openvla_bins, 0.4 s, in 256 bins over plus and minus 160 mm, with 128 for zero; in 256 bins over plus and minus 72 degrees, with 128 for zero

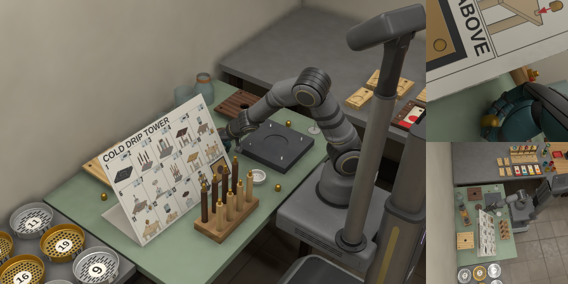R 33 27 1896, 11 60 79, -91 -25 32, 14, tips 13 25 105, 20 52 105, 6 52 105. Base. Camera 1237, -1 -77 -63

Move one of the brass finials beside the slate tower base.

128 128 128 128 128 128 39 128 124 129 129 130 129 128 128 129 128 128 128
